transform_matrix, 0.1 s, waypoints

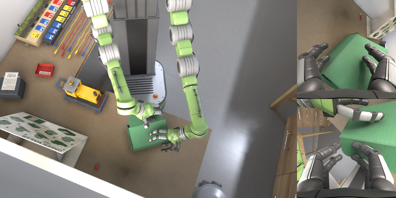R 560 61 1014, -8 56 -82, 15 -81 -57, 24, tips 18 -20 146, 18 20 147, -18 20 146, -18 -20 146. L 686 60 923, 6 -77 -64, -37 -61 70, 92, tips 18 54 147, 18 -54 147, -18 -54 147, -18 53 147. Base. Camera 991 -36 2281, -38 5 -92, 8 100 2
right matrix: 0.985 0.148 -0.083 0.560 0.169 -0.808 0.564 0.061 0.017 -0.570 -0.822 1.014; gripper: 0.024; thumb: 0.018 -0.020 0.146; index: 0.018 0.020 0.147; middle: -0.018 0.020 0.146; ring: -0.018 -0.020 0.146
left matrix: 0.925 -0.375 0.062 0.686 -0.195 -0.608 -0.769 0.060 0.326 0.700 -0.636 0.923; gripper: 0.092; thumb: 0.018 0.054 0.147; index: 0.018 -0.054 0.147; middle: -0.018 -0.054 0.147; ring: -0.018 0.053 0.147
base: 0.000 0.000 0.000

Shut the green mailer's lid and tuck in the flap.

right matrix: 0.985 0.161 -0.065 0.560 0.169 -0.804 0.571 0.060 0.040 -0.573 -0.819 1.010; gripper: 0.028; thumb: 0.018 -0.019 0.146; index: 0.018 0.024 0.148; ring: -0.018 -0.019 0.146
left matrix: 0.921 -0.383 0.072 0.684 -0.192 -0.609 -0.770 0.058 0.338 0.695 -0.634 0.922; thumb: 0.018 0.053 0.147
base: 0.000 -0.001 0.001
